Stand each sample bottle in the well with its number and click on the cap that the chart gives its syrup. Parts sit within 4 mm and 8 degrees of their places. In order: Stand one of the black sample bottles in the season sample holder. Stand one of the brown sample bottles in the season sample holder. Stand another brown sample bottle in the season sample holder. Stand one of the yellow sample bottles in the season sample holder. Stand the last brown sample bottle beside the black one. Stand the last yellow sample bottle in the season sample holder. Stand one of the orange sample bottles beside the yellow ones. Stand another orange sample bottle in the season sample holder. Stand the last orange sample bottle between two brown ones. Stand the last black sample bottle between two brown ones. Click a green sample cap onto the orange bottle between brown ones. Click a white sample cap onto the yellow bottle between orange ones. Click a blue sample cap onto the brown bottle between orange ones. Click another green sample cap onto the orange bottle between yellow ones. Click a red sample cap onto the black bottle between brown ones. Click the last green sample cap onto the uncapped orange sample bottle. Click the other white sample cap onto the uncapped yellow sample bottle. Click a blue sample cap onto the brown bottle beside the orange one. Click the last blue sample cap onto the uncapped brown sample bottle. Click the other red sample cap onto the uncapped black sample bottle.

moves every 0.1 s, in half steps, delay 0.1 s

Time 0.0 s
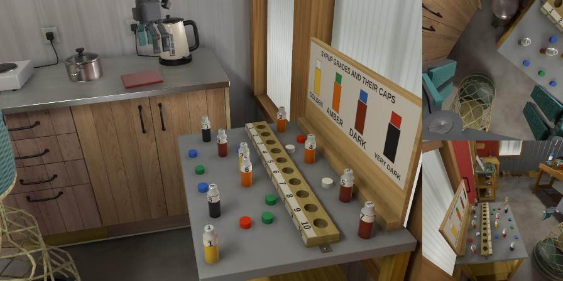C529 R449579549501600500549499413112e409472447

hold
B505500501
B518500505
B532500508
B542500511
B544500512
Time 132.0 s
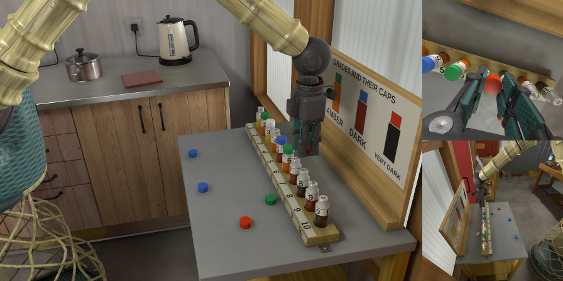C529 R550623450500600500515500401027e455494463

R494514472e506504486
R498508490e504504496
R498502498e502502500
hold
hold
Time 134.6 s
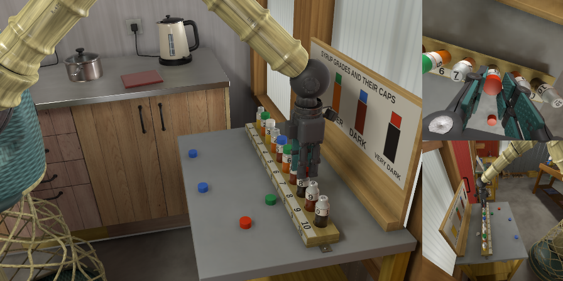C529 R548632444500600500515500401027e459498461

R498488500
hold
R498492502
R500496502
hold
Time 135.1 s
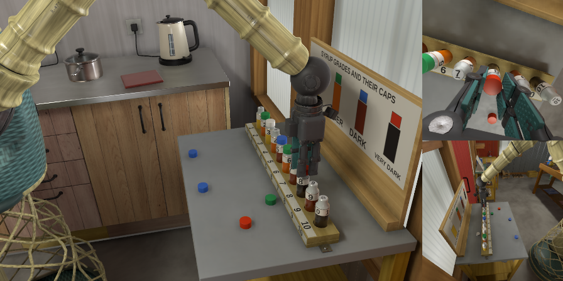C529 R548630444500600500515500401027e458497461

hold
hold
R498498500
hold
hold
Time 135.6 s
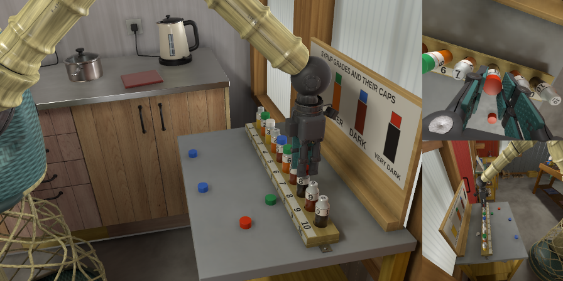C529 R548631444500600500515500401027e458496461

R498498500
hold
R498500500
R500506500
R500508500
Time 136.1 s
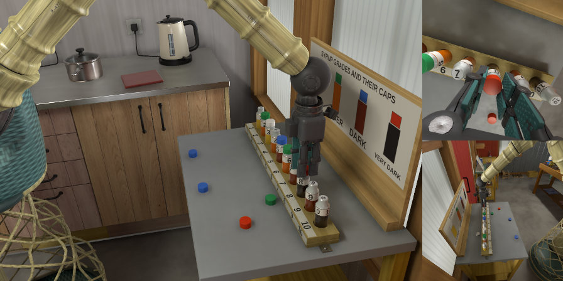C529 R548631444500600500515500401027e458496461

R498506500
R498502502500500500512
hold
hold
hold
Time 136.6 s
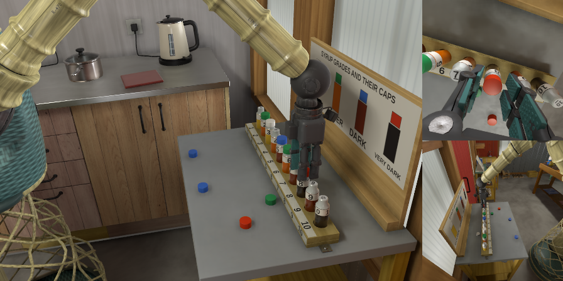C529 R548632444500600500515500401039e459497460

R498490500
R492472500
R482460504500500500511
R464462507
R448478509
